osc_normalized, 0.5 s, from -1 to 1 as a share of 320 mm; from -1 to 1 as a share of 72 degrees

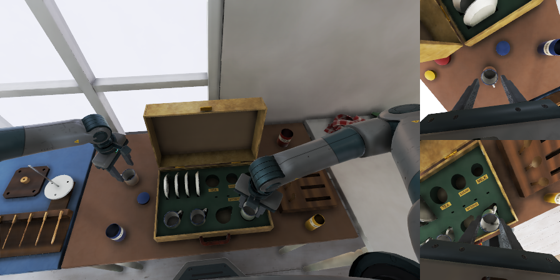R 348 -168 100, 0 0 -100, -60 -80 0, 52. L 544 296 89, 0 0 -100, -93 36 0, 64. Base. Head -5 53. Camera 130 -6 802, 60 -6 -80, -9 -100 0

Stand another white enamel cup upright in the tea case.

[-0.001, -0.002, -0.033, 0.000, 0.001, -0.007, 0.35, 0.000, -0.008, -0.078, -0.005, 0.001, 0.000, -0.18, 0.000, 0.000, 0.000, 0.000, 0.000]
